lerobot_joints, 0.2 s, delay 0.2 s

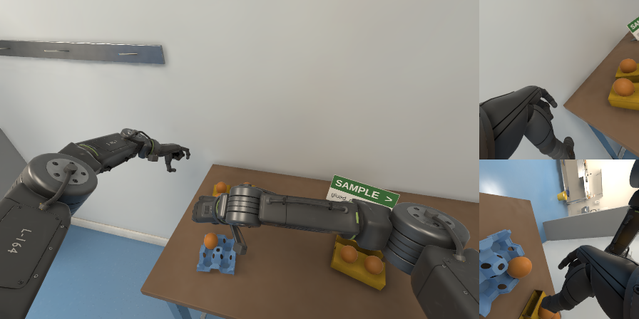R joints 76 16 -88 104 44 -52 -5, 494 124 116, 57 1 -82, -3 100 0, 36, tips 13 6 105, 12 72 105, 5 37 62, -8 34 55, -18 33 50. L joints 93 28 -139 31 9 44 114, 727 285 110, 11 -27 -96, -84 48 -24, 38, tips 12 -5 96, 13 -74 97, 5 -37 63, -8 -34 56, -18 -33 50. Torso joints 733. Base. Camera 142 10 569, 81 8 -58, 10 -100 0
{"right_j1.pos": 75.7, "right_j2.pos": 15.8, "right_j3.pos": -87.9, "right_j4.pos": 104.1, "right_j5.pos": 44.4, "right_j6.pos": -52.4, "right_j7.pos": -5.2, "right_grip.pos": 45, "right_thumb_x.pos": 12.7, "right_thumb_y.pos": 5.7, "right_thumb_z.pos": 104.6, "right_index_x.pos": 12.4, "right_index_y.pos": 72.2, "right_index_z.pos": 105.4, "right_middle_x.pos": 5.2, "right_middle_y.pos": 36.7, "right_middle_z.pos": 62.1, "right_ring_x.pos": -8.0, "right_ring_y.pos": 33.5, "right_ring_z.pos": 55.3, "right_little_x.pos": -18.0, "right_little_y.pos": 32.6, "right_little_z.pos": 49.7, "left_j1.pos": 93.0, "left_j2.pos": 27.8, "left_j3.pos": -139.2, "left_j4.pos": 30.7, "left_j5.pos": 9.4, "left_j6.pos": 44.1, "left_j7.pos": 113.7, "left_grip.pos": 47, "left_thumb_x.pos": 12.4, "left_thumb_y.pos": -4.9, "left_thumb_z.pos": 95.9, "left_index_x.pos": 12.5, "left_index_y.pos": -73.9, "left_index_z.pos": 96.9, "left_middle_x.pos": 5.1, "left_middle_y.pos": -36.6, "left_middle_z.pos": 62.9, "left_ring_x.pos": -8.2, "left_ring_y.pos": -33.7, "left_ring_z.pos": 55.9, "left_little_x.pos": -18.3, "left_little_y.pos": -32.9, "left_little_z.pos": 50.5, "t1.pos": 732.9, "forward.pos": 0.0, "left.pos": 0.0, "turn_left.pos": 0.0}

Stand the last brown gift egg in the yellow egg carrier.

{"right_j1.pos": 72.7, "right_j2.pos": 16.4, "right_j3.pos": -89.7, "right_j4.pos": 110.0, "right_j5.pos": 37.5, "right_j6.pos": -54.8, "right_j7.pos": 0.3, "right_grip.pos": 45, "right_thumb_x.pos": 12.9, "right_thumb_y.pos": 5.4, "right_thumb_z.pos": 104.6, "right_index_x.pos": 12.5, "right_index_y.pos": 72.4, "right_index_z.pos": 105.4, "right_middle_x.pos": 5.2, "right_middle_y.pos": 36.8, "right_middle_z.pos": 61.9, "right_ring_x.pos": -8.1, "right_ring_y.pos": 33.5, "right_ring_z.pos": 55.4, "right_little_x.pos": -17.8, "right_little_y.pos": 32.6, "right_little_z.pos": 49.8, "left_j1.pos": 93.1, "left_j2.pos": 27.7, "left_j3.pos": -139.3, "left_j4.pos": 30.7, "left_j5.pos": 9.4, "left_j6.pos": 44.1, "left_j7.pos": 113.8, "left_grip.pos": 47, "left_thumb_x.pos": 12.4, "left_thumb_y.pos": -4.9, "left_thumb_z.pos": 95.9, "left_index_x.pos": 12.6, "left_index_y.pos": -74.1, "left_index_z.pos": 96.9, "left_middle_x.pos": 5.6, "left_middle_y.pos": -36.6, "left_middle_z.pos": 62.7, "left_ring_x.pos": -8.3, "left_ring_y.pos": -33.1, "left_ring_z.pos": 55.3, "left_little_x.pos": -18.2, "left_little_y.pos": -32.9, "left_little_z.pos": 50.5, "t1.pos": 732.0, "forward.pos": 0.0, "left.pos": 0.0, "turn_left.pos": 0.0}
